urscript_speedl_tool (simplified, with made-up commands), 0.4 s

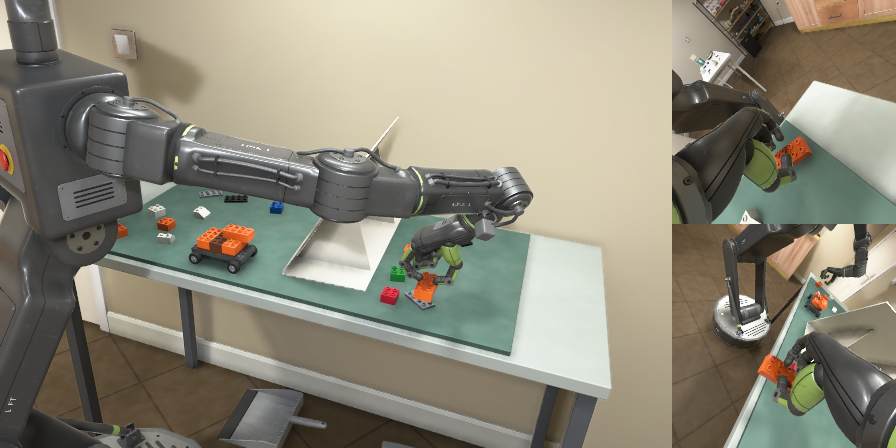R 187 560 877, 0 100 0, -94 0 34, 8, tips 17 32 107, 18 63 107, 6 45 62, -10 43 55, -22 42 51. L -522 642 1255, -1 100 0, 69 0 72, 11, tips 17 -28 106, 18 -65 107, 6 -43 74, -10 -41 66, -21 -39 60. Base. Camera 693, 2 45 89, 100 -4 0

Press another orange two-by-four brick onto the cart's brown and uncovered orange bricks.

right: speedl(in_tool([-0.002, 0.002, 0.000, 0.00, 0.00, 0.00]), a=5)
right: rq_move(255)
right: set_thumb([0.000, 0.000, 0.000])
right: set_index([0.000, 0.000, 0.000])
right: set_middle([0.000, 0.000, 0.000])
right: set_ring([0.000, 0.000, 0.000])
right: set_little([0.000, 0.000, 0.000])
left: speedl(in_tool([0.002, 0.001, 0.001, 0.00, 0.00, 0.00]), a=5)
left: rq_move(225)
left: set_thumb([0.000, 0.000, 0.000])
left: set_index([0.000, 0.000, 0.000])
left: set_middle([0.000, 0.000, 0.000])
left: set_ring([0.000, 0.000, 0.000])
left: set_little([0.000, 0.000, 0.000])
set_base([0.000, 0.000, 0.000])
